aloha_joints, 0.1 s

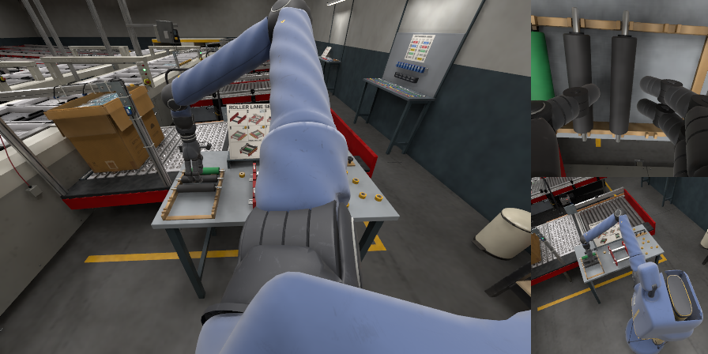R joints -19 119 -3 105 -59 20 6, 584 -710 115, -1 0 -100, -31 95 1, 46, tips 0 -35 176, 15 33 178, -15 34 178. Torso joints 673. Base. Head -74 37. Camera 78 -93 653, 22 -77 -60, -96 -28 0
[-0.338, 2.070, -0.061, 1.835, -1.033, 0.343, 0.113, 0.31, 0.000, -0.035, 0.176, 0.015, 0.033, 0.178, -0.015, 0.034, 0.178, 0.673, 0.000, 0.000, 0.000, -1.288, 0.640]

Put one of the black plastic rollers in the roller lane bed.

[-0.368, 2.065, -0.043, 1.829, -1.016, 0.333, 0.119, 0.31, 0.000, -0.035, 0.176, 0.015, 0.034, 0.177, -0.015, 0.034, 0.178, 0.672, 0.000, 0.000, 0.001, -1.287, 0.640]
